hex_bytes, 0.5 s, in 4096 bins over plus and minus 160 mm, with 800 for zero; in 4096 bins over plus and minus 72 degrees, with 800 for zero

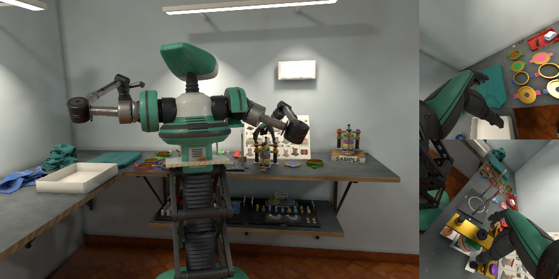R 308 363 1809, 0 100 7, -96 -1 29, 90, tips 15 -5 124, 24 100 126, 6 99 126, -10 40 63, -22 40 56. L -464 188 1810, -1 100 -1, 16 0 -99, 96, tips 15 12 123, 21 -106 124, 4 -106 125, -13 -107 122, -28 -104 102. Base. Camera 523, -1 19 98, 100 3 0

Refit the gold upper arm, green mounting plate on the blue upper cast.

7DC7FF4FB8008008001028008008008017F28038007EB8028017F981E7FD7F7831800800800800800800000800800800800800800800800800800800800800800800800800800
